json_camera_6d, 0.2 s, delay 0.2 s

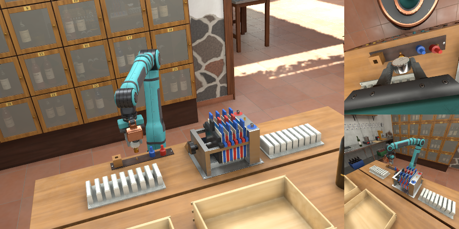R -172 126 1589, 11 88 46, 96 -22 19, 46. Base. Camera 1829, -12 -88 -46
{"arm": {"position": [-0.172, 0.126, 1.589], "rotation": [-0.271, -0.419, 0.867, 0.956, -0.225, 0.191], "gripper": 0.046}, "base": [0.000, 0.000, 0.000]}

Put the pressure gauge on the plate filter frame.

{"arm": {"position": [-0.101, 0.055, 1.549], "rotation": [-0.272, -0.419, 0.866, 0.955, -0.226, 0.191], "gripper": 0.036}, "base": [0.000, 0.000, 0.000]}
